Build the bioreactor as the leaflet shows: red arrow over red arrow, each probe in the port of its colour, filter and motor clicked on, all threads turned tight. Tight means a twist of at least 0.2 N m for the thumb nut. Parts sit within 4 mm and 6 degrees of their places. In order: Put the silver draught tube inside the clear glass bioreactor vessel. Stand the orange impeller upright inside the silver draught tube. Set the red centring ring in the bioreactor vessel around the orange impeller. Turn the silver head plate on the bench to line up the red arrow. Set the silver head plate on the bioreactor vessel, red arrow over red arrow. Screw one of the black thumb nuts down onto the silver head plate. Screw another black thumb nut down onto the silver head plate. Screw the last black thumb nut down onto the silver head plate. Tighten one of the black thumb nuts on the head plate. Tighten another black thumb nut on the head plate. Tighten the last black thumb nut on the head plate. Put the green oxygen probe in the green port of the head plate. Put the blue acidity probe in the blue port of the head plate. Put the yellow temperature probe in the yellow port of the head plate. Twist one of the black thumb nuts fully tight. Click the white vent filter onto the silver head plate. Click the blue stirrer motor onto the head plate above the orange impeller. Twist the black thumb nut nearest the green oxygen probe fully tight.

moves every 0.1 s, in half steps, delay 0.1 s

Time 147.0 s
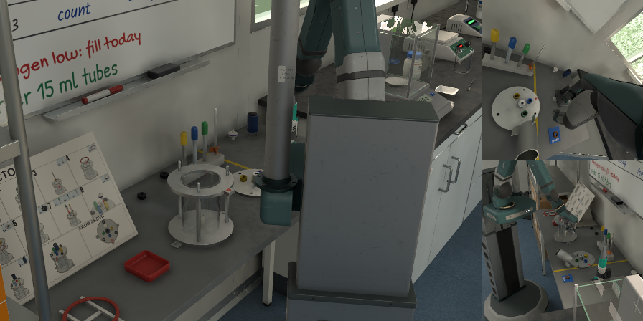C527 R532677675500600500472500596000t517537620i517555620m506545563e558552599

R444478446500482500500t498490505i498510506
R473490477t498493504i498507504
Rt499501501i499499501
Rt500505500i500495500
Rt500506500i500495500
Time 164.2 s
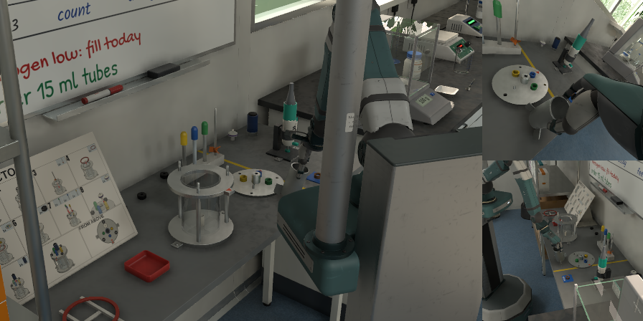C527 R546711660479598503512499599032t515514624i515577625m506545563e564580593

R489502504498484488500
R489502504500484490500
R489502504500484490500
R488502502500484490500
R488502502500484490500
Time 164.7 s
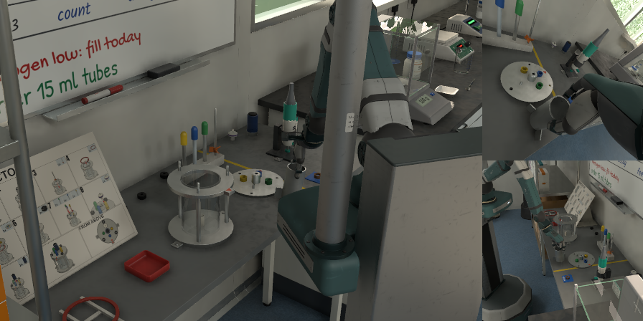C527 R544711661488599500497500600032t515514624i515577625m506545563e562580593

R488502500500484490500
R488502500500484490500
R488500500502484491500t500524496
R488500500502484491500
R488500500500484492500
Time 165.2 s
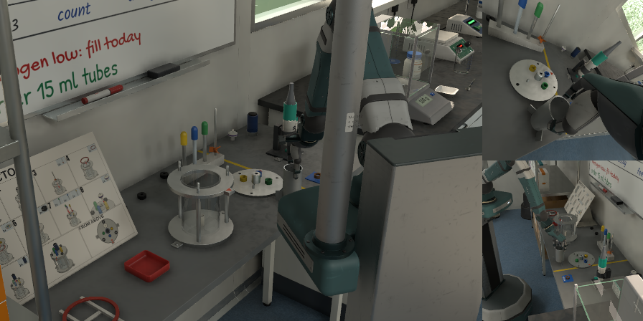C527 R542712661497600500483500599032t515514624i515577625m506545563e560581593

R490500500500486492500
hold
hold
hold
R494478499500498500500
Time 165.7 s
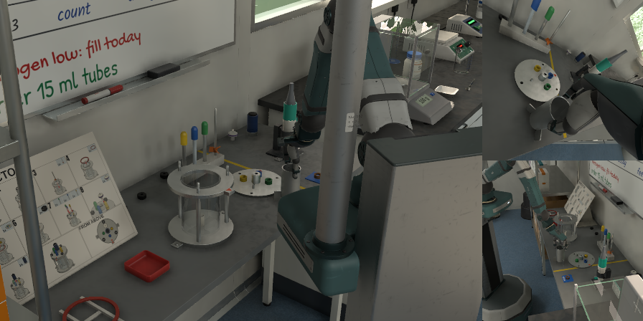C527 R540712661502600500476500597032t514514624i515577625m506545563e559581593

R484452499500496500500
R463426499500492500500
R444414495500490500500
R427414490500486500500
R417416482500484500500
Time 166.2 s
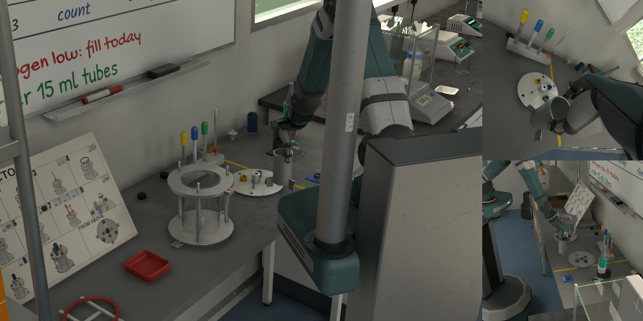C527 R532697660502600501470500595032t514514624i515577625m506545563e557573586

R411420475500482500500
R410424469500482500500
R411428463500482500500
R412430456498482500500
R414434448498482500500
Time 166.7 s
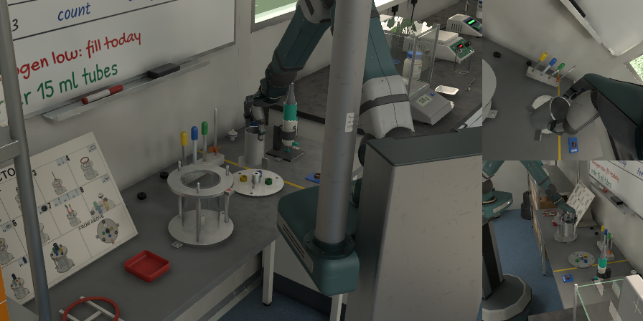C527 R510677653502600501455500589032t514514624i515577625m506545563e552563573

R415436441500480502500
R417442433500480502500
R420446426500478500500
R422456418498478500500
R426466413498478500500
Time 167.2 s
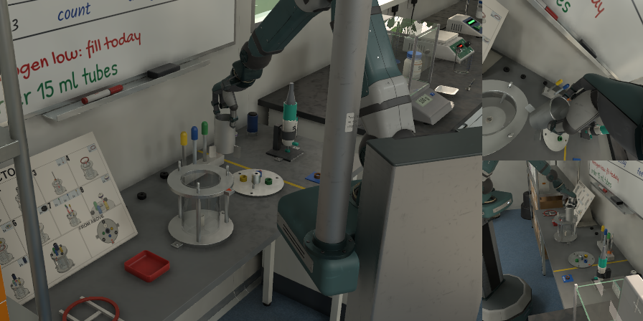C527 R490663637502600501440500580032t514514624i515577625m506545563e550556560

R435492409498478502500
R446516411500480502500
R465540436498486500500
R481548465498494500500
R493536485
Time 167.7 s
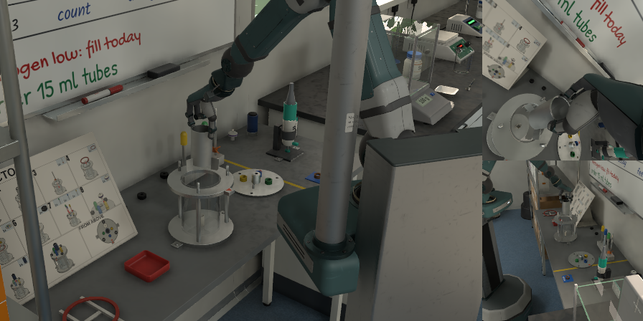C527 R477665618502600501428500569032t514514624i515577625m506545563e547554553

hold
hold
hold
R500508502498502502500
R502522502498504502500
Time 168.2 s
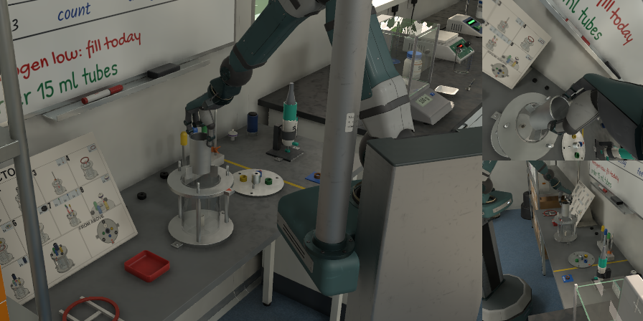C527 R476668617501600501428500569032t514514624i515577625m506545563e545555554

R502546500498504502500
R500564500
R500578500t503524496
R500580500
R502580500
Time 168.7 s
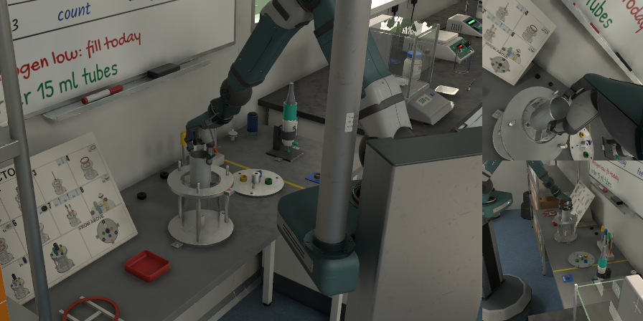C527 R476683617500600500430500571032t514514624i515577625m506545563e540560560

R502578500
R502580500
R500576500
R500562500
R500544500
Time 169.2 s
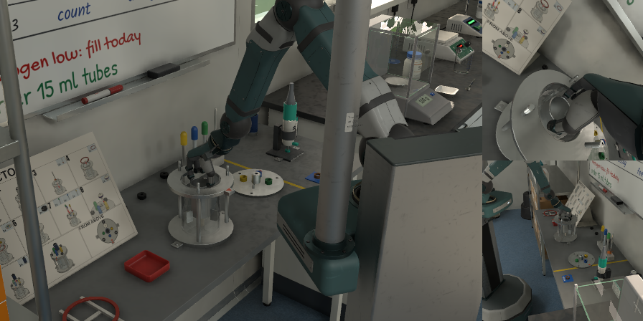C527 R477703617500600500430500571032t515514624i515577625m506545563e530572569

R502522500
R500508500
hold
hold
Rt500512499i501488499
Rt501500500i501500500
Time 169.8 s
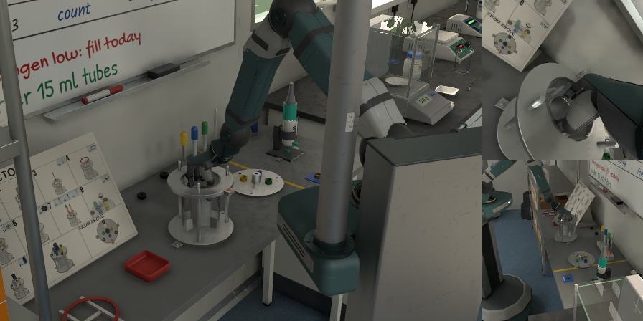C527 R476707617500600500430500571033t515513625i514578626m506545563e527576572

Rt500498500i500502500
Rt500496500i500504500
Rt500496500i500504500
hold
Rt500496499i500505499
hold
Rt501495499i501506499
Rt501493499i501507499
Ri501508499
Rt501492499i501509499
Rt501491499i501510499
Rt501490499i501511499
Ri501512499
Rt501488499
Rt500487498i500512498
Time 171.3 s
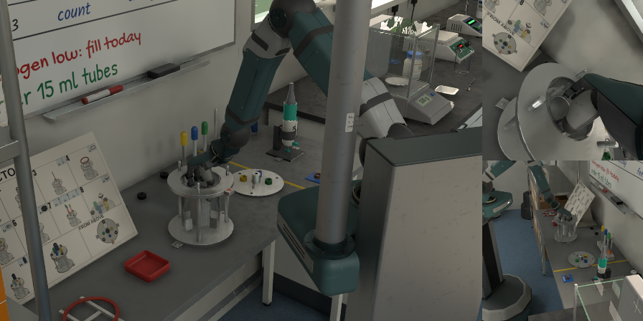C527 R477708617500600500430500571035t516512625i515579626m506545563e528576572

Ri500513498
Rt499485498
R498500500t498483498i499513498
Rt498481498i499513498
R498488500t498485499i500505499m500499511
R498464500t498494500i500496499m500499510
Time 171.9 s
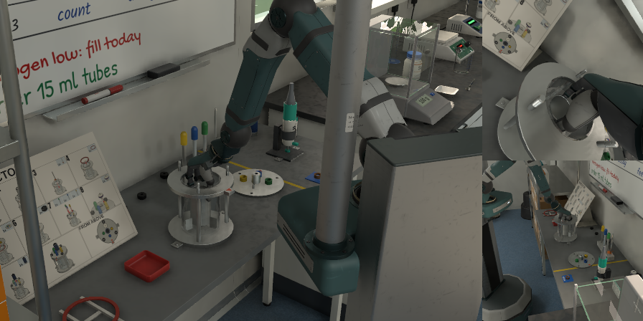C527 R477708617500600500429500571033t517515624i515580626m506545563e528576572

R498430502t499501500i501490499m500499506
R499398506500502502500t500507499i501488498m500500497
R503406524497510505500t500508499i500495499m500500497
R505436556496524511500t500497500i499511501m500500504
R507464584495532515500i499513501
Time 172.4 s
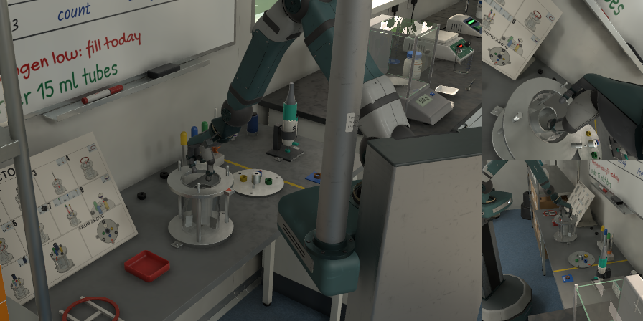C527 R477693618499600501430498572026t516516624i516570624m507543569e535566565

R509478596495536517500
R511484596496536519500
R513486595496536519500
R513488597496534521500
R514490599496534521500
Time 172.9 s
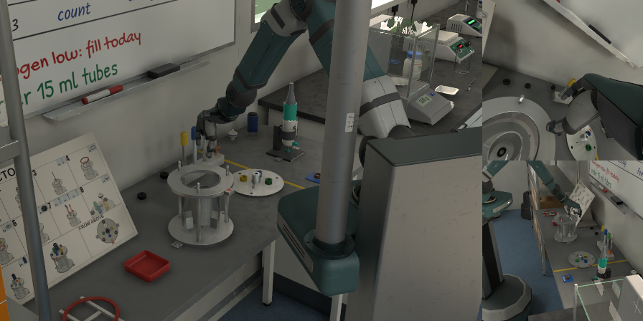C527 R478684642482598498457494590037t515511625i515582625m506543574e538569572

R514490601498534523500
R512490604498534523500
R512492604496532523500
R514494603496532523500
R515494605499532525500
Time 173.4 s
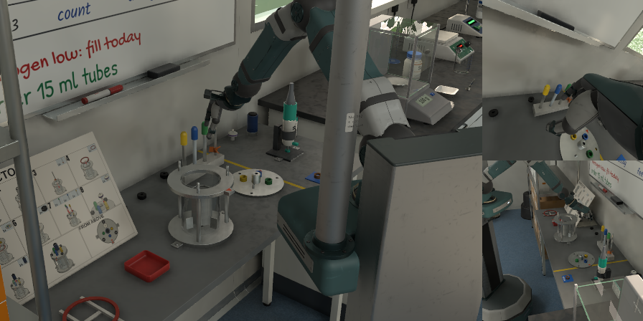C527 R480682667464593503487492599037t515511625i515582625m506543575e540577582

R513494607499532527500
R514496609499530527500
R514498609499530527500
R514502609500530529500
R514504609500528529500
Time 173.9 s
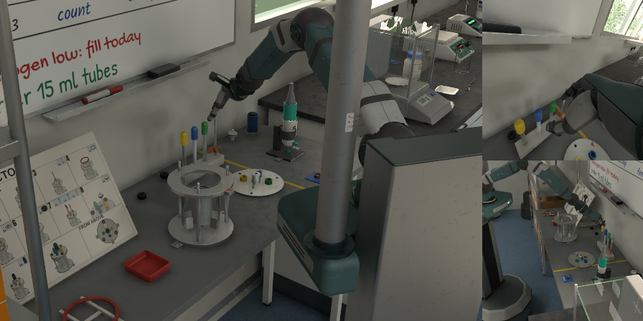C527 R482680695446583513516495599037t515511625i515582625m506543575e541591593

R511512598501524524500
R509518576502518520500
R507518547501512514500
R504510522
hold
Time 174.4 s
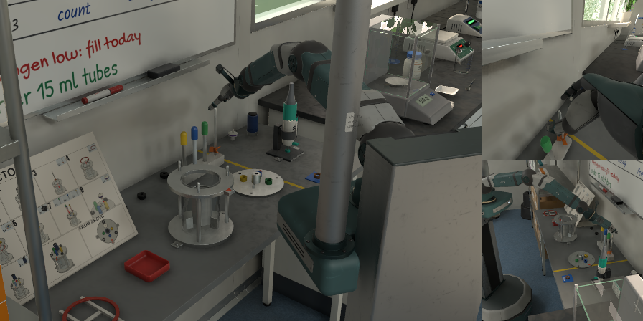C527 R484682716435572524534500594037t515511625i515582625m506543575e542612602

R502500502
hold
hold
R502514500t500512500i500488500
R502530500
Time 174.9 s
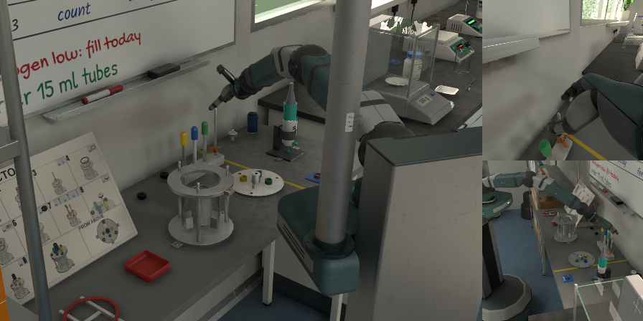C527 R484683718434571525535500594037t515511625i515582625m506543575e542613602

R502540502t500512500i500488500
R500540502t500500499i500499500
R500524500t500506499i501494499m500500499
Rt500503500i500496500m499500500
R502500500t500503500
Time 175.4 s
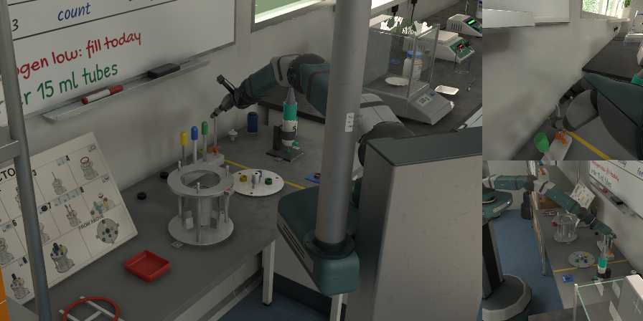C527 R484691718434571525535500594021t515522624i515571625m507543574e542619603

Rt500503500
Rt500508498i501493498m500500499
Rt500502500i500499500m501500500
Rt500502500i500497500m500500499
Rt499501501m500500501
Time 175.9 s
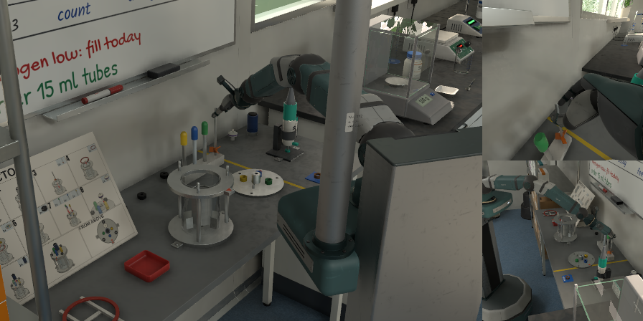C527 R484691718434571525535500594009t516530623i516563624m506543574e542619603

Ri500497500
Rt500504500i500496500
Rt500504500
Rt500504500i500496500
Rt500504500i500496500
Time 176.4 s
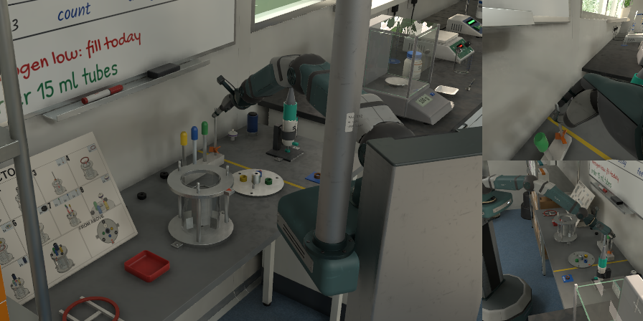C527 R484691718434571525535500594005t515532624i516561625m506543574e542619603

Rt500504500i500496500
Rt500504500i500496500
Rt500504500i501496500
Rt500500499i500499500
Rt500504498i500496498m500500499
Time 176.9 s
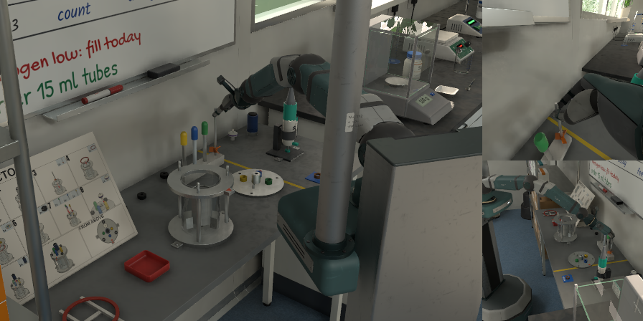C527 R484691718434571525535500594000t515537625i516557626m506543574e542619603

R500500500t501508497i501492497m500500497
hold
Rt501508498m500500497
Rm500500497
Rt501508498i501492497m500500497
Rm500500497
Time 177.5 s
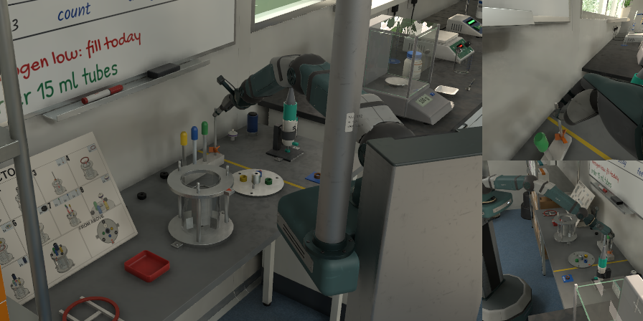C527 R484691718434571525535500594000t515538624i516555625m506543571e542619603

Rm500500497
R500486500
R500462500m500500497
R504434487
R511420463m500500497
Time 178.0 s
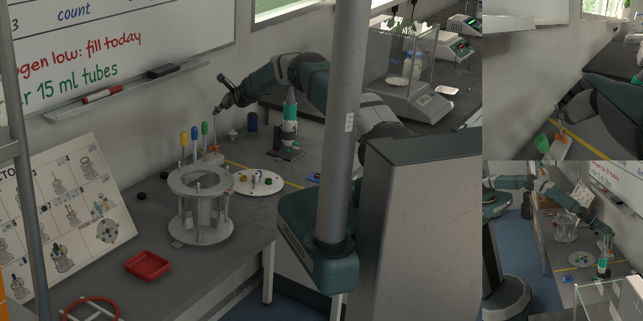C527 R484688718434571525535500594000t515538624i516555625m506544567e542616603

R518420437
R521434412500498500500
R522448398m500501498
R523454389500496500500
R520458388
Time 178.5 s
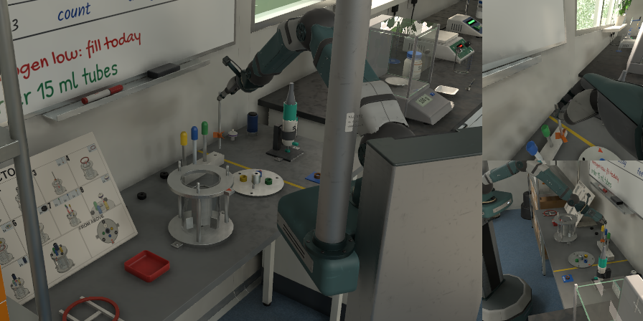C527 R489671701433570525535500594000t515538624i516555625m506544564e545587593

R516460387498494498500
R514462387498494498500
R512464387498494498500
R510464384500492500500
R506464385500492500500
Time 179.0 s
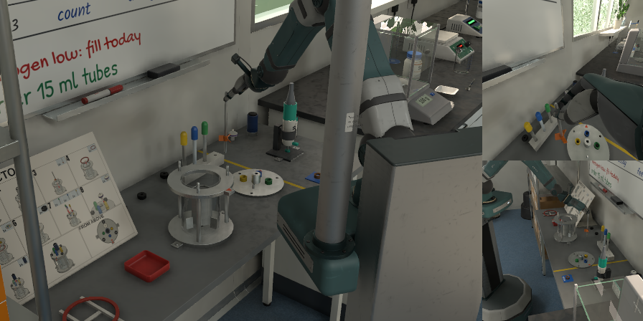C527 R494661676433571522531500595000t515538624i516555625m506545563e550566575

R499462384498490500500
R495462385498488498500
R490462386498486498500
R481462385498484500500
R470462388498482500500
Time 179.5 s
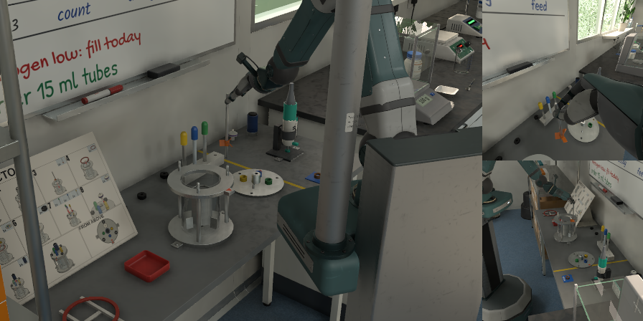C527 R495651644431571516523500597000t515538624i516555625m506545563e557552555

R456466392498480500500
R441480408500478500500
R423506430500478500500
R428544455498482498500
R455582478498490500500
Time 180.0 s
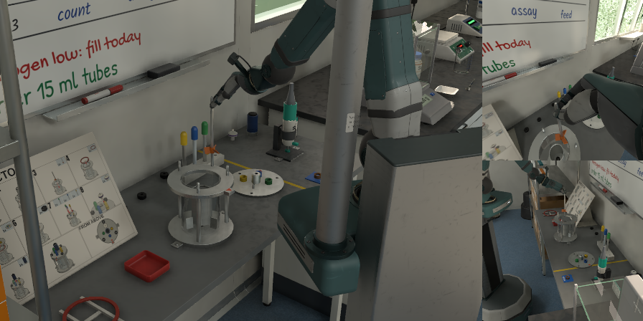C527 R484645620429571505506500600000t515538624i516555625m506545563e561548541

R484596491
R497586496
R500556500
R500526500t502507498i501494498
hold
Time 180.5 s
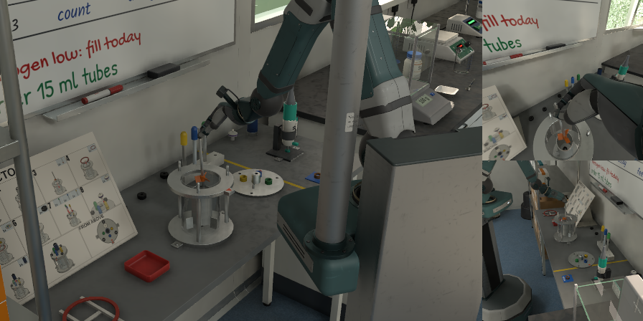C527 R478665617429571501502501600000t515538624i516555625m506545563e548554554

Rt502508497i501493497
hold
R502504500500500498500
R502514502499500496500i501492498
R502526502497500496500
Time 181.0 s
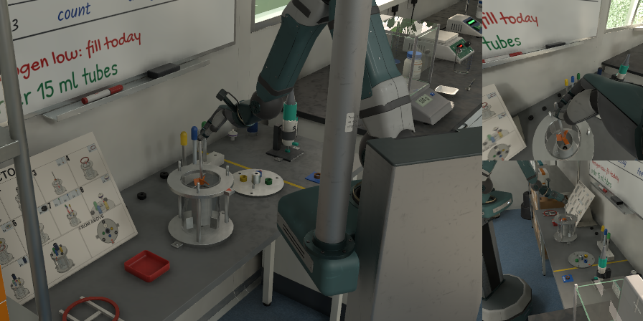C527 R478666617429571501502500600000t516538624i516555625m506545563e547555555

R502534502
R502538500
R502536500
R502534500
R502532502t500505499i501495498
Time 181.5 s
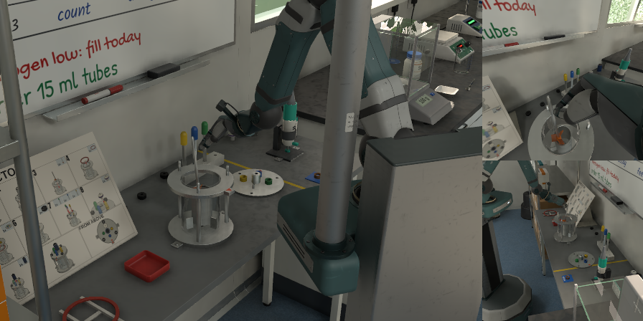C527 R479674617431572500502502600000t517541623i517552625m506545563e543559560

R502532502t499499502i500500501m500499512
R502532502t499500502i500498501
R500530500t499502501
R500530500t499502499
R500528500t500507498i501493498m500500499
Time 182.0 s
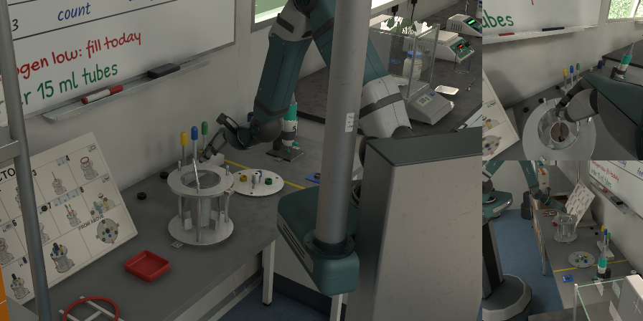C527 R479682617431572500502502600000t516540625i516553626m506543574e538564565

R502520500t500505498i501494498m500500497
hold
Rm500500497
Rt500505500i500499500m500500498
R500500500t500504499i500501500m500499500
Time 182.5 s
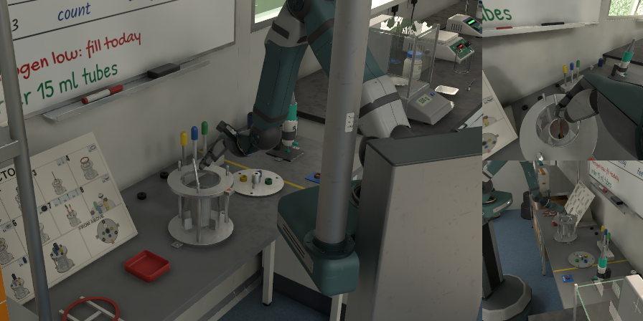C527 R479686617431572500502502600000t515539625i517550625m506544571e536567567

Rm500500502
Rt500505498i500499499
Rt500503499i501500500
Ri500501500m500500501
Rm500500501
Rm500500501
Rt500503499m500500501
hold
hold
hold
hold
hold
hold
hold
hold
hold
Ri500502500
hold
hold
hold
hold
Rt500503499
hold
hold
hold
hold
hold
hold
hold
hold
hold
hold
hold
Ri500502500
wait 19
Rt500502498
hold
Rt500503499i500502500
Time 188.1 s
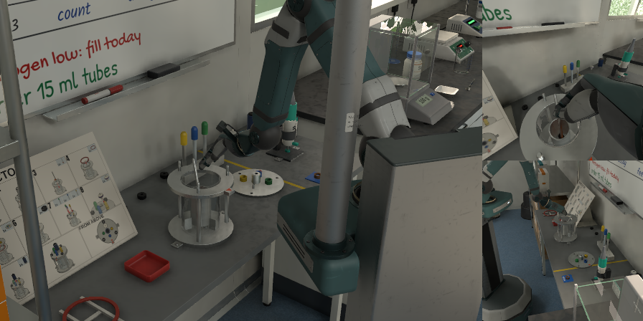C527 R479686617431572500502502600000t515539624i517550625m506543574e536567567

Rt500505498i501500499m500500498
R500500502t500505499i500501500
R499500504495502497500t500498500i500507501m500500499
R500502508493502495500t499489500i498518502m500500501
R498500509493502495500t499485500i498519501m500500502
R498502511493502495500t500488500i498517500m500500502
